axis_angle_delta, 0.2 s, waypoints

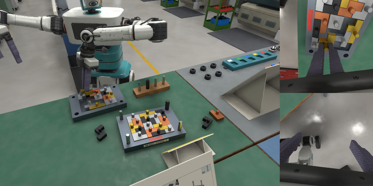R 360 -371 218, 0 0 -100, -26 -97 1, 128. L 411 37 103, 21 -18 -96, 64 77 0, 13. Base. Camera 1080 416 638, -77 -12 -63, -14 99 -2

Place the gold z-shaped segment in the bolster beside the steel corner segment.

right position: 0.0 0.0 0.0
left position: -0.1 -0.1 0.0; rotation: -0.35 0.43 -0.83 0.4; gripper: 0.0
